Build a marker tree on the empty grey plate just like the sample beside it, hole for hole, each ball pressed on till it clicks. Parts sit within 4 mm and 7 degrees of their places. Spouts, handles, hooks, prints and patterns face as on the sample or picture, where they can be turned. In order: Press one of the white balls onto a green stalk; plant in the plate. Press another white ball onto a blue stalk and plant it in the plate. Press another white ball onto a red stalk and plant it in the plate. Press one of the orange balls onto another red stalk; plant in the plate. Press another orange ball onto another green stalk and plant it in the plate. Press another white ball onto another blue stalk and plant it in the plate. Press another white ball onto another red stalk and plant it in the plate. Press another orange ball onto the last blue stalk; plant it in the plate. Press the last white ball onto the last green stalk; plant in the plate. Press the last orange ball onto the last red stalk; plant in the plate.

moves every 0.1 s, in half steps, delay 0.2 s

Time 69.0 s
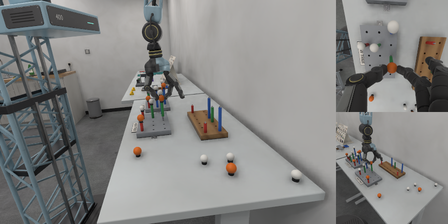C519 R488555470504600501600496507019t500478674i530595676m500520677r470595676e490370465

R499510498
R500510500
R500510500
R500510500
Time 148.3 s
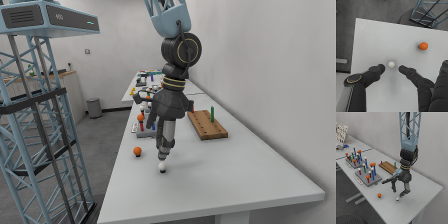C519 R490570375477597497483499599035t500470676i530625657m500528678r470625657e468396363

R498516501502498483500e519492524
Re509496512
hold
hold
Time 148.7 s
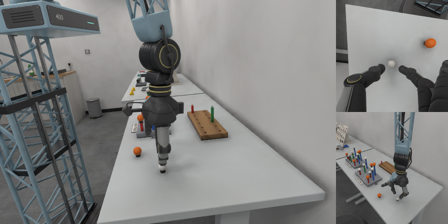C519 R490575375493600499482500598035t500470676i530625657m500528678r470625657e470393366

R502510499t500502500m500498500
R502520499t500505499i500499501m500492498r500499501
R502530499t500502500i500499500m500498500r500500499
R500532500
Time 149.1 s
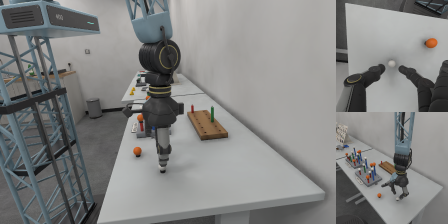C519 R490576375493600499482500598034t500470676i530625657m500528678r470625657e471394367

R498528501i500501499r500501499
R500520500i500505496
R500512500i500505496
R500508500
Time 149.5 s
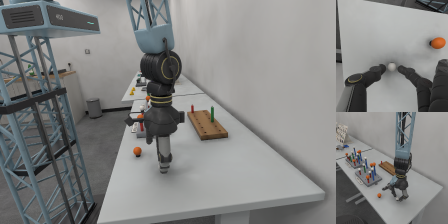C519 R490582375493600499482500598030t500472676i530621661m500526678r470625656e474399368

hold
hold
hold
R500500500t500504500m500496500
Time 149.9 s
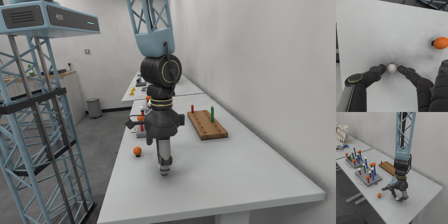C519 R490584375493600499482500598030t500472676i530624658m500526678r470625657e475401368

R502502499t500505500m500495500
Rt500505500m500494500
R500500500t500505500m500494500
Rt500505500m500494500
R501496502t500503499i500501499m500495498r500499501
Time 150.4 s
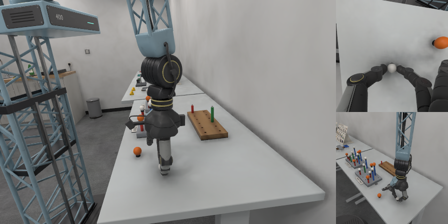C519 R490584375493600499482500598022t500476676i530623658m500521678r470625657e475401368

R505484509t500507497i500498502m500489495r500494505
R514470521t500511495i500494505m500482492r500493506
R531462545i500491507r500493506
R546462568t500512496i500490508m500482493r500492506
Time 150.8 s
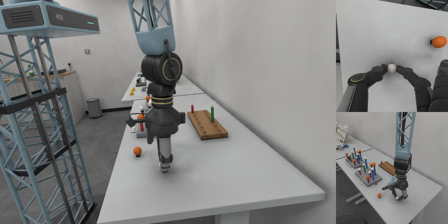C519 R491582376493600499482500598019t500477676i530622659m500520678r470622659e475400369

R556464582i500493505r500492506
R559466586i500497502r500492506
R559468588i500498501r500492505
R559470588i500497502r500492505e520490536
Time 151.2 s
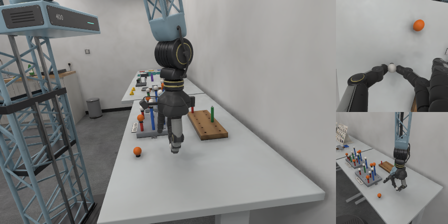C519 R501574391493600498482500598018t500478676i530610669m500519678r470613666e479393376

R559472588i500496502r500492505e519494532
R561472587i500496502r500492504e521494538
R561472587
R560472589i500496502r500496502
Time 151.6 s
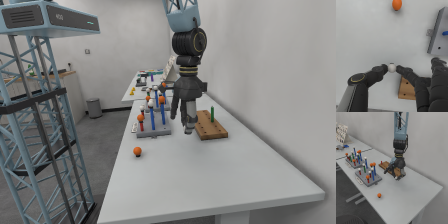C519 R514567409493600498482500598018t500478676i530606671m500519678r470604672e484391385

R559470588i500495503r500495502
R561472585
R561472587i500496502
R560474589
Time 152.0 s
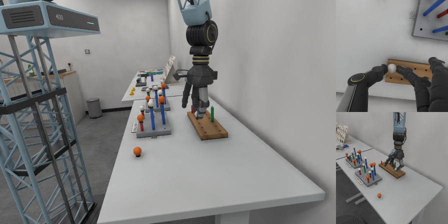C519 R527561428493600498482500598018t500478676i530601674m500519678r470597675e489389395

R559478586e523516539
R555484580i500499500e523520537
R542494563
R530504542i500498501
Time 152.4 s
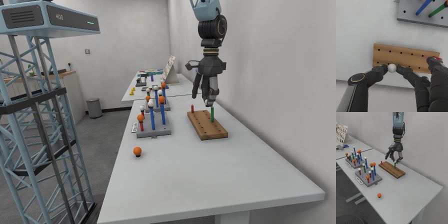C519 R540556446492600498482500598018t500478676i530598675m500519678r470595676e494391405

R514506521502500499500i500497501
R504502505
hold
hold
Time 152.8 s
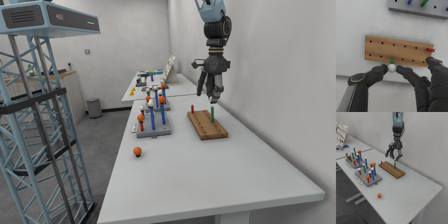C519 R545556454492600499482500598018t500478676i530595676m500519678r470595676e497395410

R501506502
R502512501
R501514502
R500512500
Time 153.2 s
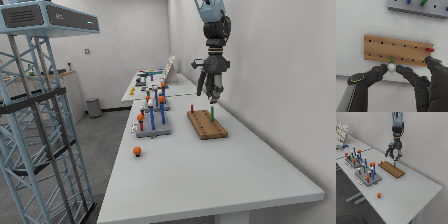C519 R545557454492600499482500598018t500478676i530594676m500519678r470595676e497395410

R500512500
R500512500
hold
hold
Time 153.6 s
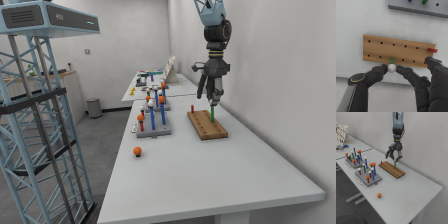C519 R545560454492600499482500598018t500478676i530594676m500519678r470595676e498397411

hold
R500500500
Rt500515494i500503499m500476490r500502499
Rt500527488i500506497m500460478r500505498
Rt500538479i500504498m500446463r500503499
Ri500501500m500446462r500501500
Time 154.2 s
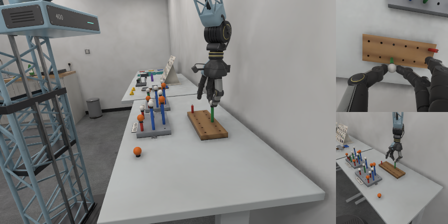C519 R545561454493600499482500598018t500478676i530596676m500519678r470596676e498398411

Rt500538479i500498501m500445462r500497501
Rt500537479i500497501
Ri500497501m500445461r500497501
R500500500
R500506500
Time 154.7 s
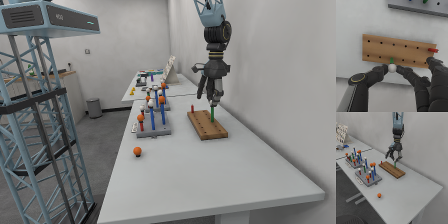C519 R545561454493600499482500598016t500480675i530596676m500519678r470596676e498398411

R500510500
R500512500
R499518498
R498522499
R498526501
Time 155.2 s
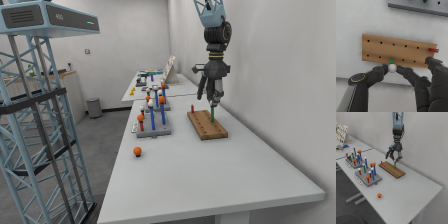C519 R545561455493600499482500598016t500480675i530595676m500519677r470595676e499399411

hold
hold
hold
R498504499
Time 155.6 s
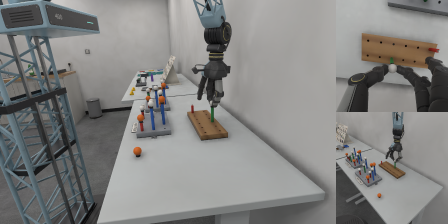C519 R545562455493600499482500598016t500480674i530595676m500519677r470595676e499399412

R498478499
R496440499
R490406501
R478396502500498500500e463418487
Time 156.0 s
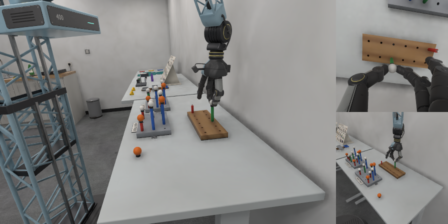C519 R545559455492600499482499598016t500480674i530595676m500519677r470595676e498398411

R464404504e459418486
R444416509498498501500e457418493
R425426512498498501500e457422501
R409442516501496502500e456424508
